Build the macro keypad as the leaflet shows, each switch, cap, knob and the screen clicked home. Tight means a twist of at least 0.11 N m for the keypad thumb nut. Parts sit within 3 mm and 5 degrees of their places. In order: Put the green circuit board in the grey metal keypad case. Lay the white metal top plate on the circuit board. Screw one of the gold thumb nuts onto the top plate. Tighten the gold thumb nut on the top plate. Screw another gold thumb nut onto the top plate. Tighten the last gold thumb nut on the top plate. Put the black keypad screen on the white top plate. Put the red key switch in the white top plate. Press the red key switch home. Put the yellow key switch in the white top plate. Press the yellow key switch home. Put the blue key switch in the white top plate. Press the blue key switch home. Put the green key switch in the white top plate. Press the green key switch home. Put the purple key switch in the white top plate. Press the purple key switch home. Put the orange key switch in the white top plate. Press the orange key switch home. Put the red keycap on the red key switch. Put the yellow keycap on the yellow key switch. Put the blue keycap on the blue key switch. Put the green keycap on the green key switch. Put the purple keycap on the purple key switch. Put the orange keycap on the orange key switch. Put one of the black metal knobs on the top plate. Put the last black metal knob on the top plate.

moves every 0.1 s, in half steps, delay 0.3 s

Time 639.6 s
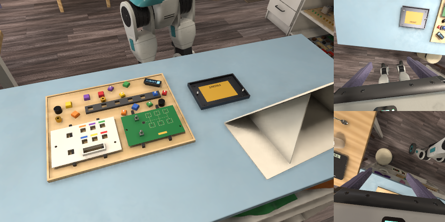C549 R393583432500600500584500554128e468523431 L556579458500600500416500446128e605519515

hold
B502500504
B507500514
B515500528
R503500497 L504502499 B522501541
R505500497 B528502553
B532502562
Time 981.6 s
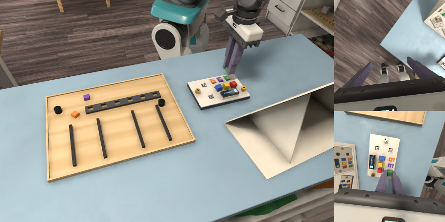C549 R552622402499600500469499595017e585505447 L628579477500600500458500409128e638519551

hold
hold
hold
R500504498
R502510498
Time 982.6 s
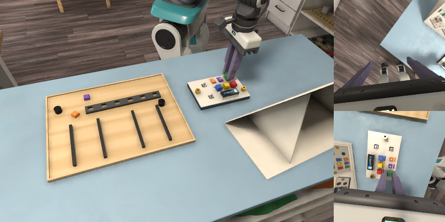C549 R552627402500600500469500595017e586508445 L628579477500600500458500409128e638519551

hold
hold
R500508498
R500514498
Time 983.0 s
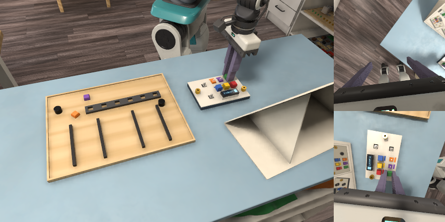C549 R552628402500600500469500595017e586509445 L628579477500600500458500409128e638519551

R500518500
R500520498
hold
hold
R500506498
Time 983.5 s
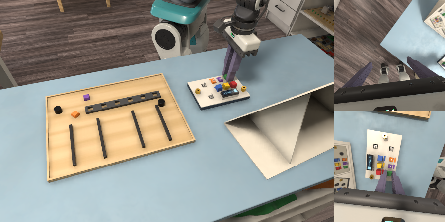C549 R552628402500600500469500595018e586509444 L628579477500600500458500409128e638519551

R500494498
R500492498
hold
hold
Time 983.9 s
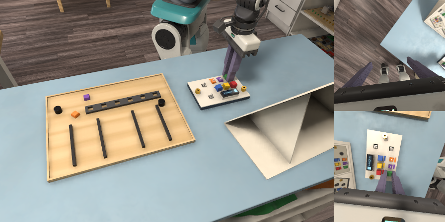C549 R552628402500600500469500595017e586509445 L628580477500600500458500409128e638519551

hold
hold
R498496500
hold
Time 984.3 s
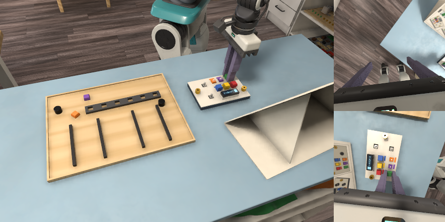C549 R553628402500600501469499595017e586509445 L628579477500600500458500409128e638519551

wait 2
R500498498
R500500498498500500510
R500500498498500500506
hold
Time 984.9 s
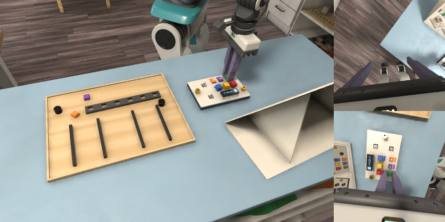C549 R552628402500600501469499595017e586509445 L628579477500600500458500409128e638519551

hold
hold
hold
R500496502
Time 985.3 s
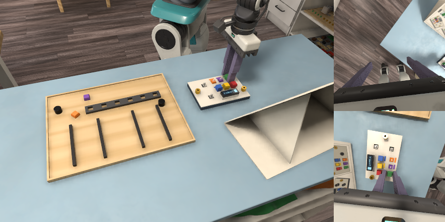C549 R552628402500600500469500595023e586509445 L628579477500600500458500409128e638519551

R498478502
R490458500500500500505
R464452494e483464487
R436458488
R416474482
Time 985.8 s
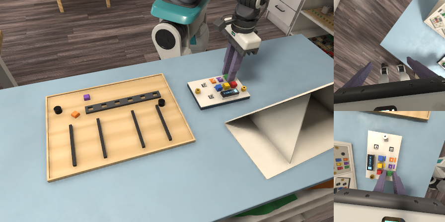C549 R552626402500600500469500595023e586508446 L628580477500600500458500409128e638519551

R403490479
R397496480
R397498480
R397498480
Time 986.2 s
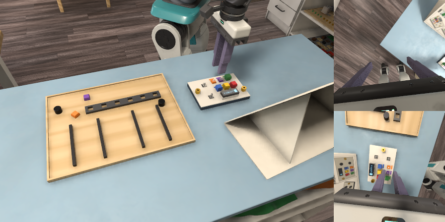C549 R540617399500600500469500595028e582502439 L628579477500600500458500409128e638519551

R399498480e440512415
R399500480
R397500478
R397502478
